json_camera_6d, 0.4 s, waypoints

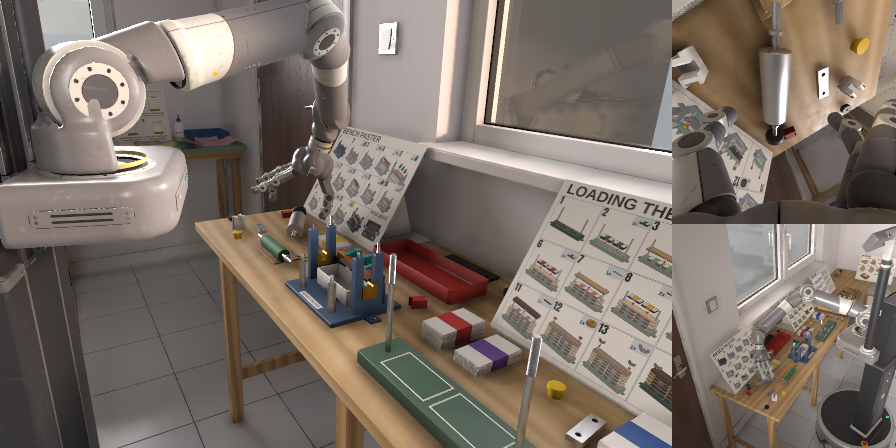R -107 -58 1360, -35 82 46, -94 -33 -11, 126, tips 0 -77 176, 30 123 158, 0 72 178, -30 124 157. Base. Camera 463, 2 -95 -32
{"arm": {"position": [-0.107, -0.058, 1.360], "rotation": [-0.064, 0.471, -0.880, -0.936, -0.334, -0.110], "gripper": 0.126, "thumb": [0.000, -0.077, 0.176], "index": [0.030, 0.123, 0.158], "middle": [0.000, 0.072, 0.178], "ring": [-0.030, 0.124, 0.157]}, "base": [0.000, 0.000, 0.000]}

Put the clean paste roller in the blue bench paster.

{"arm": {"position": [-0.107, -0.056, 1.362], "rotation": [-0.081, 0.471, -0.879, -0.937, -0.337, -0.095], "gripper": 0.099, "thumb": [0.000, -0.066, 0.176], "index": [0.030, 0.124, 0.157], "middle": [0.000, 0.053, 0.178], "ring": [-0.030, 0.124, 0.157]}, "base": [0.000, 0.000, 0.000]}
